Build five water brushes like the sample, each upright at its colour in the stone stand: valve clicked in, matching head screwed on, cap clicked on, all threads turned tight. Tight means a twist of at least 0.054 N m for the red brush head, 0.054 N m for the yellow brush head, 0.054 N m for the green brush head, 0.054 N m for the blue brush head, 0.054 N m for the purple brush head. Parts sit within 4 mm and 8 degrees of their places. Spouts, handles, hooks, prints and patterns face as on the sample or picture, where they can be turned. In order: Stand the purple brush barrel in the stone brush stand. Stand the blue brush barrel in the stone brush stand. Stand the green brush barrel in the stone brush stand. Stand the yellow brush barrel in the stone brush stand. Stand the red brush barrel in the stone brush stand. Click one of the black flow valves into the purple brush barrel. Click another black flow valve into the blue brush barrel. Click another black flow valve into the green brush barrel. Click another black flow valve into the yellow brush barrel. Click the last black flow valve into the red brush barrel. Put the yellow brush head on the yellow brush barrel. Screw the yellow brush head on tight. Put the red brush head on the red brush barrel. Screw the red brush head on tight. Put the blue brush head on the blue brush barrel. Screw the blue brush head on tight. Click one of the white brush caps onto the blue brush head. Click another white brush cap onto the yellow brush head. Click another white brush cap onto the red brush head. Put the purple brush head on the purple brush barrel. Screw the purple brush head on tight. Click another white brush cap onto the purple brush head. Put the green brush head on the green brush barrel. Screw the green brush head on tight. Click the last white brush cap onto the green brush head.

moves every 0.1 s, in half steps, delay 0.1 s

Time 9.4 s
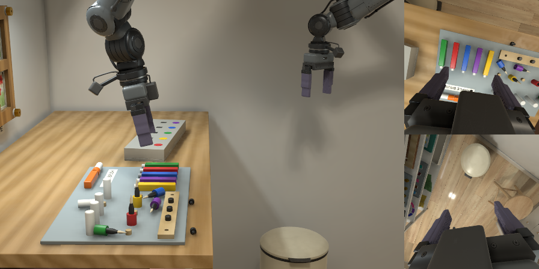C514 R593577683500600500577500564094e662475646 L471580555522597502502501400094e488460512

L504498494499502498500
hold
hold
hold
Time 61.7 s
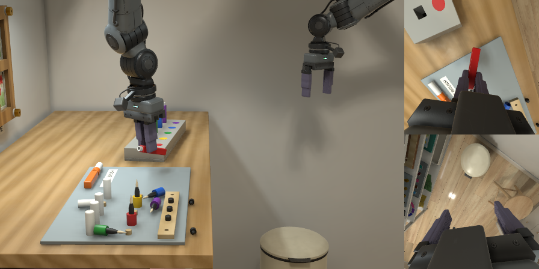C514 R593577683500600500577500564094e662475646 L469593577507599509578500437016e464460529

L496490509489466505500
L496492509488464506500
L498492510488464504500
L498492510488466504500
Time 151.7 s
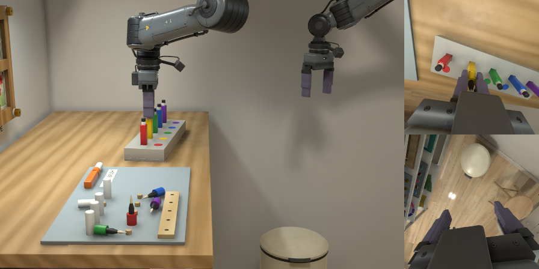C514 R593577683500600500577500564094e662475646 L464583632499600500507500600019e512507566

L500500500500604500500
L499500498500604500500
L499500498500604500500
L498500501500604500500
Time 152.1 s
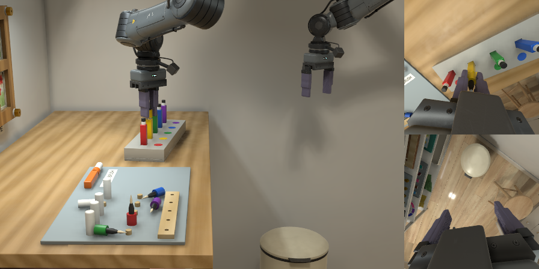C514 R593577683500600500577500564094e662475646 L464583632499600501577500564019e498503562

L500500500500604500500
L500500500500604500500
L498500501500602500500
L498500501498604501500
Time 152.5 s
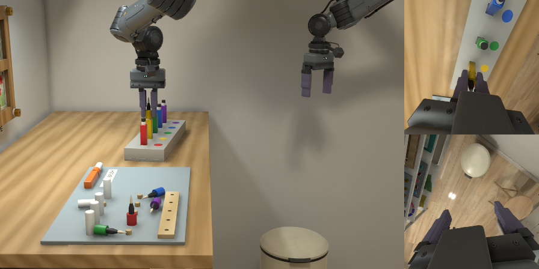C514 R593577683500600500577500564094e662475646 L464584632500600501599500490019e484498559

L500500500498604501500
L500500500500604500500
L499500498500604500500
L499500498500604500500
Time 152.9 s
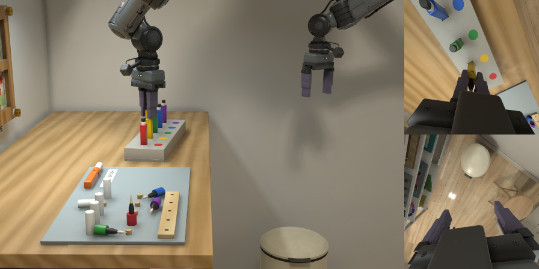C514 R593577683500600500577500564094e662475646 L464584632501600500562500422019e474492560

L500500500500604500500
L500500500500606500500
L500500500499606498500
L500500500499604498500
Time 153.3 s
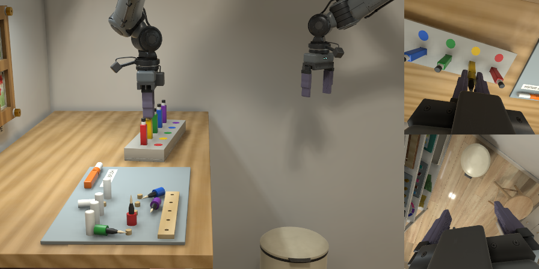C514 R593577683500600500577500564094e662475646 L464584632501600500487500401019e467487562

L499500498500604500500
L499500498500604500500
L499500498500604500500
L499500498498604501500
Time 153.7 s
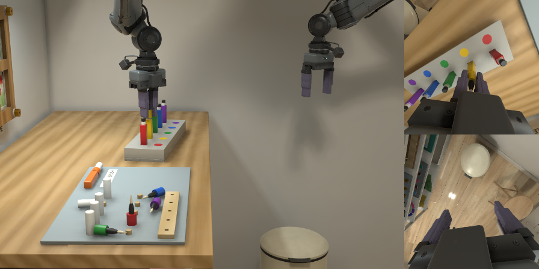C514 R593577683500600500577500564094e662475646 L464584632501600500420501440019e461482564

L499500498498598501510
L500500500500562500509
hold
hold
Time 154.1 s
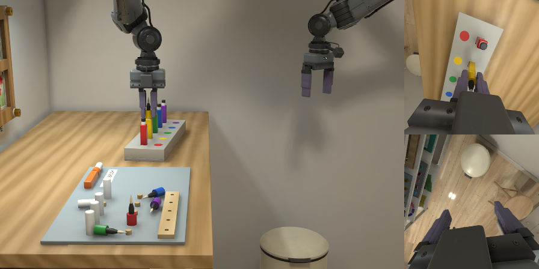C514 R593577683500600500577500564094e662475646 L464584632500600499400500502024e457478566

hold
hold
hold
hold
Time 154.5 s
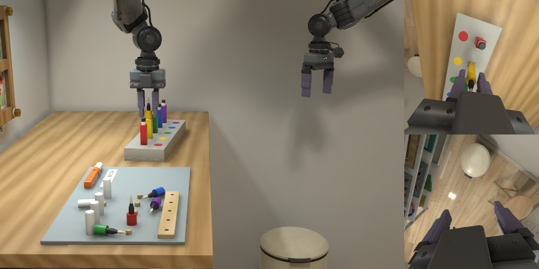C514 R593577683500600500577500564094e662475646 L464584632500600499400500503028e457478567

hold
L500500500500494500500
L500500500500456500500
L500500500500414500500
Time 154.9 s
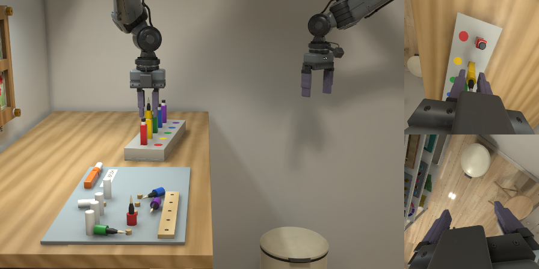C514 R593577683500600500577500564094e662475646 L464584632500600499400500501028e457479566

L500500500500394500500
L500500500500392500500e528526485
L500500500500392500500
L502500499498392501500
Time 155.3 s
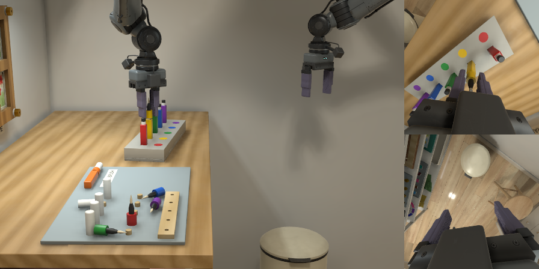C514 R593577683500600500577500564094e662475646 L464584632501600500425500434028e462483564

L500500500498392501500
L500500500500392500500
L500500500500394500500
L501500502501392502500
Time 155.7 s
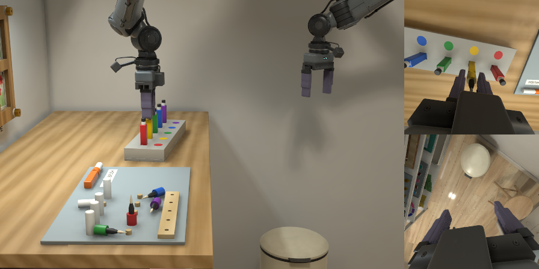C514 R593577683500600500577500564094e662475646 L464584632501600500497500400028e468488561

L501500502501392502500
L500500500500392500500
L500500500500392500500
L500500500500394500500
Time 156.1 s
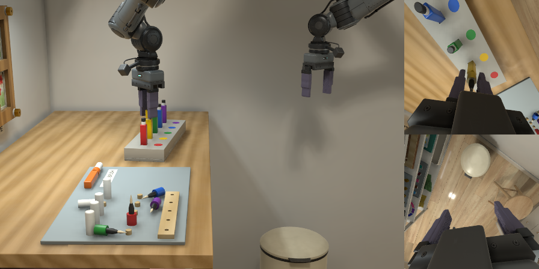C514 R593577683500600500577500564094e662475646 L464584632501600501572500430028e475492560

L500500500500394500500e550528501
L500500500500392500500
L502502499500392500500
L500502500500392500500
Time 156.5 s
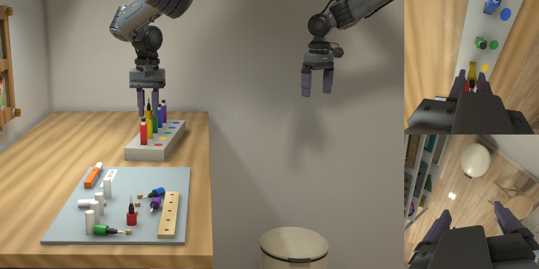C514 R593577683500600500577500564094e662475646 L464583632500600501600500505028e486498560

L500500500500394500500
L500500500498394501500
L500500500498392501500
L501500502500392500500
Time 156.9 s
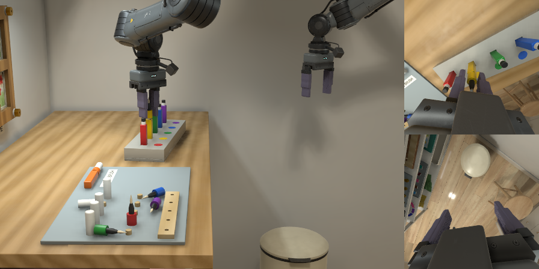C514 R593577683500600500577500564094e662475646 L464584632499600501564500576028e499504562

L500500500500394500500
L500500500498394501500
L500500500499394503500
L500498500501394502500
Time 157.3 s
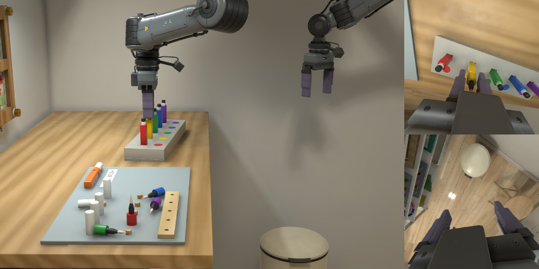C514 R593577683500600500577500564094e662475646 L464584632500600500487500599028e515508568

L500500500501394502500
L501500502498394501500
L498500501498394501500
L498498501499394503484
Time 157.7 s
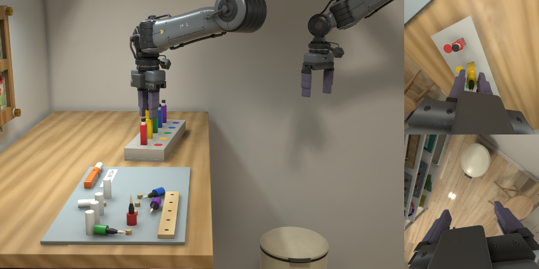C514 R593577683500600500577500564094e662475646 L464584632500600499419501558028e524508570

L500500500499394503500
L500500500501402502500
L500500500500440500500
L500500500500480500500
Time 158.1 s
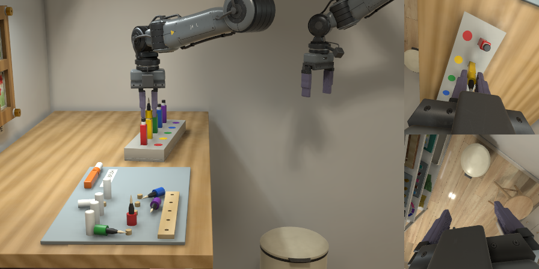C514 R593577683500600500577500564094e662475646 L464584632500600499400500491021e529508573

hold
hold
L500500500498500501504
hold
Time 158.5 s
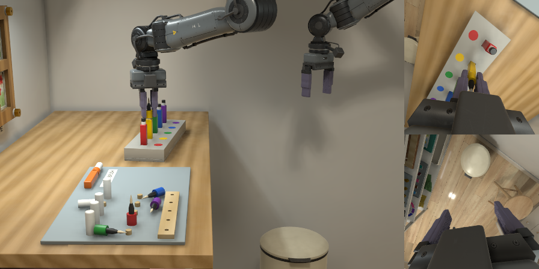C514 R593577683500600500577500564094e662475646 L464584632501600499404500473019e530508573

L500500500500500500500
hold
hold
L497500499500546500500
L497500499500592500500
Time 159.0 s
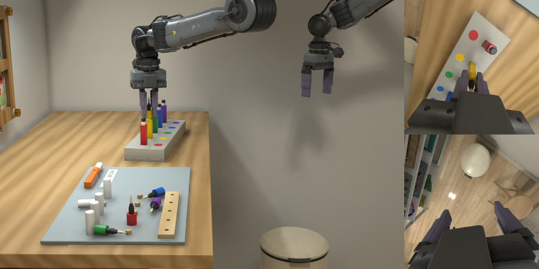C514 R593577683500600500577500564094e662475646 L464584632500600499404500473019e530508573

L499500498500608500500e476500483
L500500500500608500500
L497500499500608500500
L498500501502608499500
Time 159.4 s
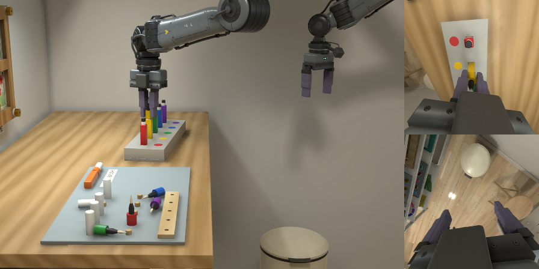C514 R593577683500600500577500564094e662475646 L464584632499600499411500546019e525508570

L498500501502608499500e462498492
L500500500500608500500
L498500501500606500500
L500500500500606500500
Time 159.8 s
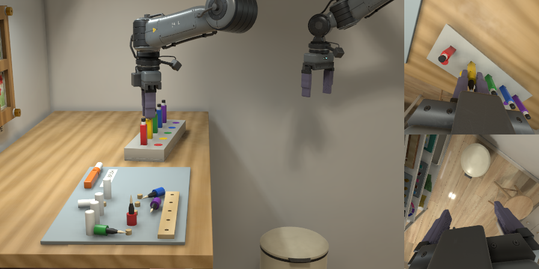C514 R593577683500600500577500564094e662475646 L464584632499600500474500597019e517508567

L500500500499606498500e435490486
L498500501499608498500
L498500501499608498500
L500500500500606500500
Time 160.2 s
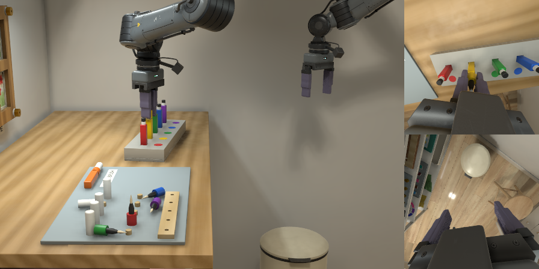C514 R593577683500600500577500564094e662475646 L464584632499600501553500585019e503505564

L500500500500606500500
L499500498500606500500
L499500498500606500500
L499500498500606500500
